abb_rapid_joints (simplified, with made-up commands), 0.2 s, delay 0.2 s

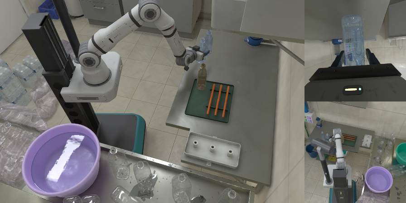R joints -9 51 109 -53 -58 16, 673 248 859, 55 77 -33, -81 58 -1, 66. Torso joints 478. Camera 526 -988 1892, -10 62 -78, 99 7 -8
MoveAbsJ [-9.0,51.3,109.0,-52.7,-57.7,16.0], v10, fine, tool0;
g_MoveTo 65.7;
Set_torso [477.6];

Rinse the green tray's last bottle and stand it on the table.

MoveAbsJ [-5.2,40.5,118.3,-55.0,-57.1,18.2], v300, fine, tool0;
